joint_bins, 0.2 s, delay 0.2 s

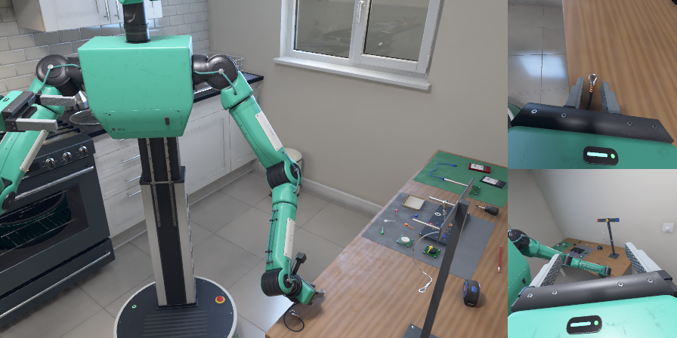R joints 40 25 -6 119 -74 76 -20, 499 -109 1474, 4 100 -7, 100 -4 -9, 110. L joints 18 32 -38 63 4 -104 -42, 436 523 821, -39 70 -60, 87 49 0, 30. Torso joints 884. Camera 1357 222 1769, -88 9 -47, 11 99 0

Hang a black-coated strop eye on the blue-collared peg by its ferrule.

128 128 128 128 128 128 128 255 128 127 128 125 128 131 128 70 128
